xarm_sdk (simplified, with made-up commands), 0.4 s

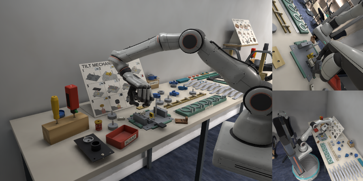R 586 35 67, -11 21 -97, -99 -7 10, 7, tips 24 46 154, 25 87 156, 9 62 105, -14 57 94, -30 55 84. Base. Camera 134 880 476, 47 -83 -31, -87 -49 1
arm.set_servo_cartesian([585.7, 34.8, 67.3, 174.0, 12.5, -87.2])
arm.set_gripper_position(43)
arm.move_thumb(24.4, 46.4, 154.5)
arm.move_index(25.0, 87.1, 156.5)
arm.move_middle(9.3, 62.0, 105.1)
arm.move_ring(-14.1, 56.8, 94.0)
arm.move_little(-30.3, 55.3, 84.2)
base.move(0.0, 0.0, 0.0)

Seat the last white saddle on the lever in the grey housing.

arm.set_servo_cartesian([602.4, 49.1, 60.0, 173.7, 12.1, -55.6])
arm.set_gripper_position(42)
arm.move_thumb(24.3, 46.1, 154.5)
arm.move_index(24.5, 86.5, 157.1)
arm.move_middle(9.2, 62.2, 105.4)
arm.move_ring(-14.2, 56.9, 93.9)
arm.move_little(-29.9, 55.3, 84.4)
base.move(0.0, -0.1, 0.0)
